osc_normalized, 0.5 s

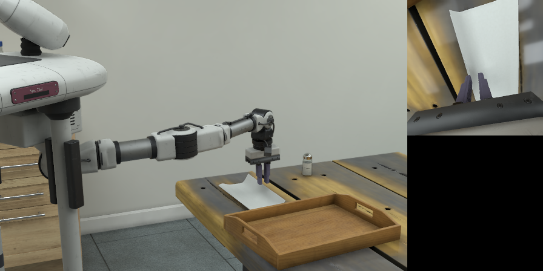R 885 -318 778, 6 -2 -100, -79 61 -6, 16. Camera -890 -1197 1472, 82 52 -26, 54 -84 0

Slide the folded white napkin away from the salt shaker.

[0.038, -0.030, 0.014, -0.015, -0.015, 0.000, -0.06]
